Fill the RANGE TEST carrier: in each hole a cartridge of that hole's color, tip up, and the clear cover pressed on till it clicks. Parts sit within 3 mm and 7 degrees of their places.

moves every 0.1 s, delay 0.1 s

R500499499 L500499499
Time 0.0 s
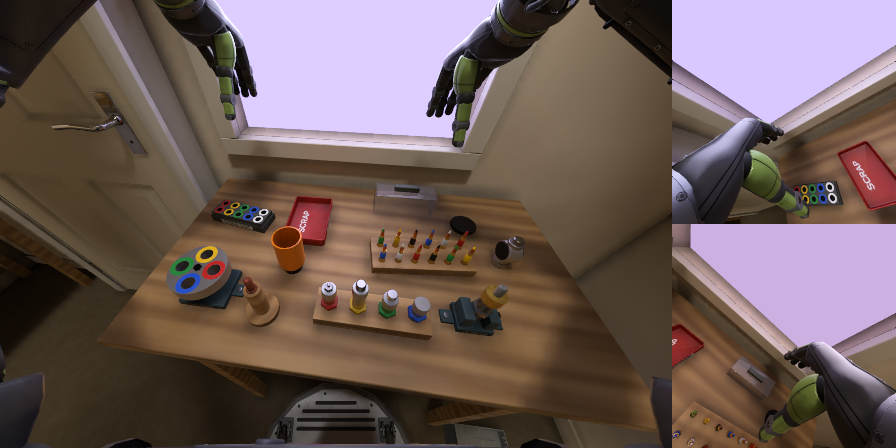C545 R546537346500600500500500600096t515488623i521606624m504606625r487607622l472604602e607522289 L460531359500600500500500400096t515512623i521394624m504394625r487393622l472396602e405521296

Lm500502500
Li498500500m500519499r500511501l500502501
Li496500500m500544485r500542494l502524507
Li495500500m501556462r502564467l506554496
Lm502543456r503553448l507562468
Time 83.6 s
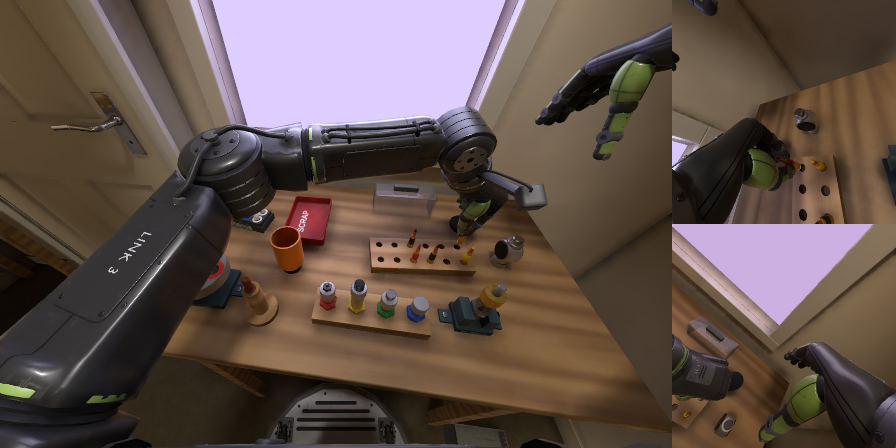C545 R590536336500600500500500600096t515488623i521606624m504606625r487607622l472604602e627535265 L566578328500600500408500462000t515464625i516442625m507456569r491459561l479461556e468536311

L478477505e482484501
L465481508e469480502
L455484511e461488504
L450487512
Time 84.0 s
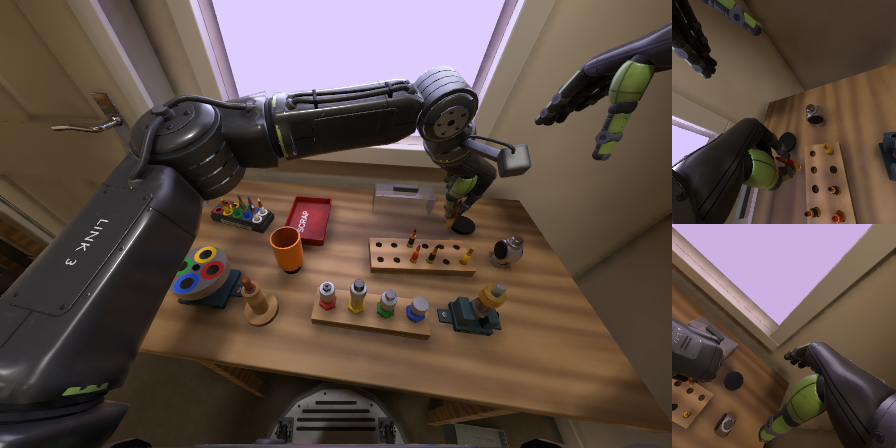C545 R590537336500600500500500600096t515488623i521606624m504606625r487607622l472604602e627535265 L553570332500600500408500461000t515464625i516442625m507456568r491459561l479460556e454530312

L449491512500501500500
L449493512
L449494512500500500500
L449495511
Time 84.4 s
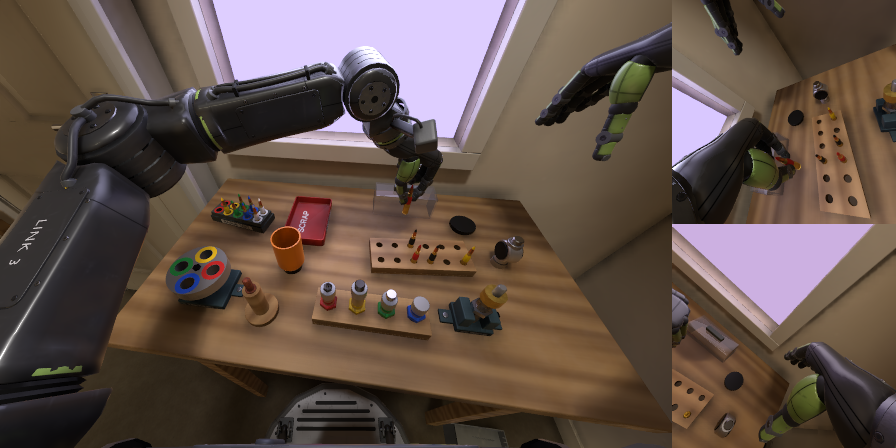C545 R590537336500600500500500600096t515488623i521606624m504606625r487607622l472604602e627535265 L531566337501600500408501462000t515464625i516442625m507456568r491459561l479460556e434532312

L448496512e458505492
L448496512e460505490
L449497512e463507489
L449498512e465510488
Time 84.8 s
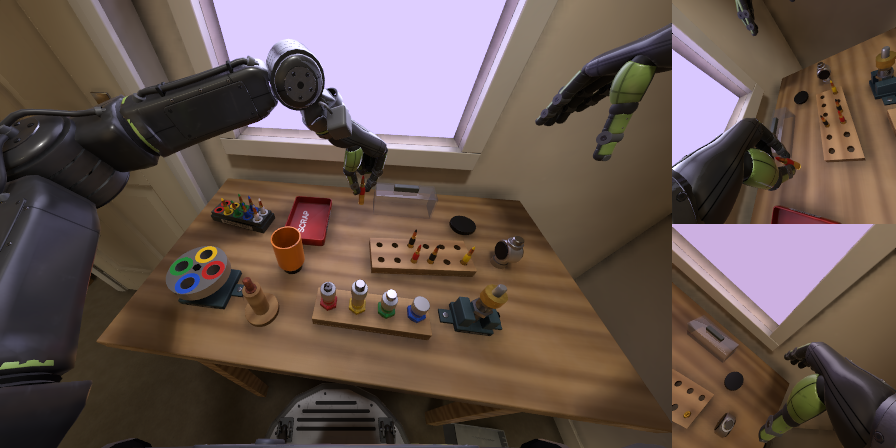C545 R590537336500600500500500600096t515488623i521606624m504606625r487607622l472604602e627535265 L511565342501600500408501462000t515464625i516442625m507456568r491459561l479460556e421534309

L448499512500500500500e466510486
L448500512e467509484
L448501512e471508484
L449501513e474509484
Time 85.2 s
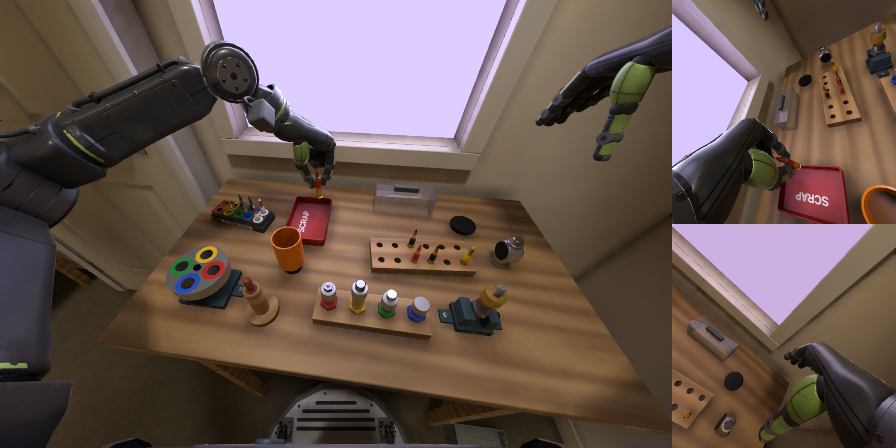C545 R591537336500600500500500600096t515488623i521606624m504606625r487607622l472604602e627535265 L489566348501600500408501462000t515464625i516442625m507456568r491459561l479460556e405539303

L449501513500500500500e477510485
L449502512e479509485
L448504512500500500500e481507485
L449504512e484506486
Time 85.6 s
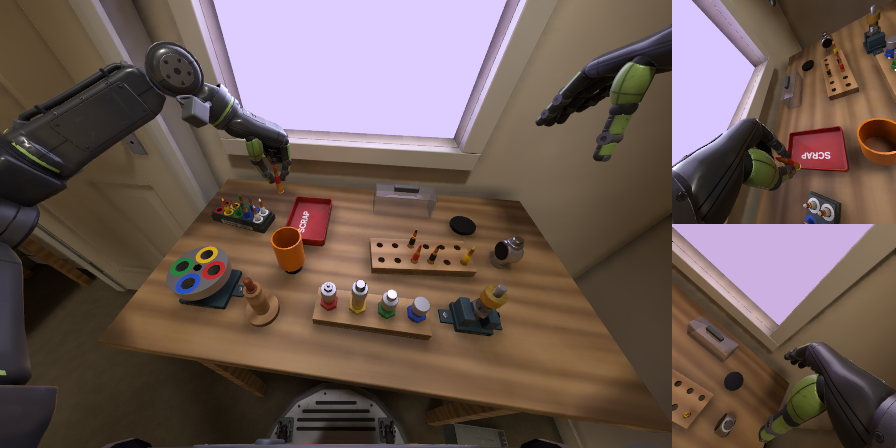C545 R591537336500600500500500600096t515488623i521606624m504606625r487607622l472604602e628535265 L464567355502600500408502462000t515464625i516442625m507456568r491459561l479460556e393543294

L449505512e486508487
L449507512500500500500e489507490
L451510511e491507491
L452513511500500500500e493506493
